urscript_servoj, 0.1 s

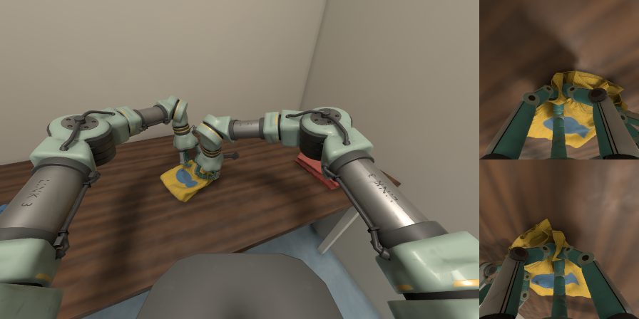R joints 98 -2 -105 75 -108 76 69, 554 121 830, 18 19 -97, -96 25 -13, 5, tips 0 -14 145, 0 2 144, -14 9 143. L joints 97 22 -111 52 -99 98 -77, 638 211 827, -6 -6 -100, 28 -96 4, 7, tips 0 13 145, 3 -3 147, -14 -9 142. Torso joints 247. Base. Head 0 40. Camera 112 1 1292, 76 0 -65, 0 -100 0
servoj([1.7082, -0.0273, -1.8331, 1.3029, -1.8774, 1.3233, 1.2075]) # right
rq_move(246) # right
set_thumb([0.000, -0.014, 0.145]) # right
set_index([0.000, 0.002, 0.144]) # right
set_middle([-0.014, 0.009, 0.143]) # right
servoj([1.6951, 0.3762, -1.9335, 0.9024, -1.7262, 1.7068, -1.3414]) # left
rq_move(243) # left
set_thumb([0.000, 0.013, 0.145]) # left
set_index([0.003, -0.003, 0.147]) # left
set_middle([-0.014, -0.009, 0.142]) # left
set_torso([0.247])
set_base([0.000, 0.000, 0.0000])
set_head([0.0005, 0.6994])

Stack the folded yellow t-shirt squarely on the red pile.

servoj([1.7049, -0.0319, -1.8332, 1.2806, -1.8710, 1.3243, 1.1884]) # right
rq_move(202) # right
set_thumb([0.000, 0.014, 0.126]) # right
set_index([-0.031, -0.018, 0.109]) # right
set_middle([0.016, -0.010, 0.119]) # right
servoj([1.6937, 0.3754, -1.9337, 0.9006, -1.7261, 1.7063, -1.3418]) # left
rq_move(201) # left
set_thumb([0.000, -0.017, 0.126]) # left
set_index([-0.032, 0.019, 0.108]) # left
set_middle([0.013, 0.007, 0.121]) # left
set_base([0.000, 0.000, 0.0001])
